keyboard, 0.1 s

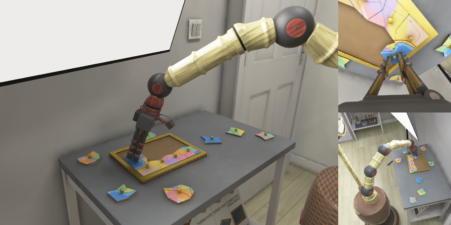R -118 483 856, -33 94 8, -21 0 -98, 24. Base. Camera 529, 0 35 94, 100 -1 0

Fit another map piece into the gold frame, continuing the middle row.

> r6 w1
